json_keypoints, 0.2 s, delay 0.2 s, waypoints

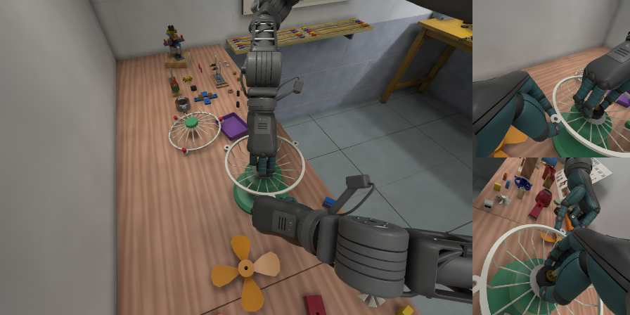R 393 0 129, 0 0 -100, 39 92 0, 32, tips 15 23 124, 25 69 125, 7 70 125, -10 41 59. L 426 103 146, -29 -57 -77, -89 45 0, 4, tips 16 -32 124, 16 -59 125, 7 -44 63, -10 -43 56. Base. Camera 568 296 560, -21 -61 -76, -94 34 -1
{"right": {"points": [393.0, 0.7, 248.6, 382.7, -23.8, 128.8, 403.0, 24.0, 128.5], "thumb": [14.5, 22.6, 124.0], "index": [24.5, 69.3, 125.2], "middle": [6.6, 69.7, 125.2], "ring": [-9.8, 40.7, 58.7]}, "left": {"points": [460.6, 171.7, 238.1, 414.9, 108.4, 146.1, 436.6, 97.4, 146.2], "thumb": [15.5, -32.2, 124.3], "index": [15.7, -58.8, 125.5], "middle": [6.8, -44.4, 63.2], "ring": [-10.1, -43.1, 56.4]}, "base": [0.0, 0.0, 0.000]}

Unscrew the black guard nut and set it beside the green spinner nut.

{"right": {"points": [393.7, 0.1, 249.0, 400.6, -18.4, 129.2, 385.6, 15.9, 128.9], "thumb": [17.6, 41.7, 120.0], "index": [22.8, 58.8, 122.5], "middle": [6.3, 58.8, 121.4], "ring": [-9.9, 42.3, 55.8]}, "left": {"points": [460.3, 171.4, 237.8, 416.4, 107.3, 145.8, 434.2, 98.2, 145.8], "thumb": [17.1, -40.3, 121.5], "index": [16.7, -51.0, 123.8], "middle": [6.7, -45.3, 62.8], "ring": [-10.0, -42.3, 56.3]}, "base": [-0.5, -0.1, 0.000]}
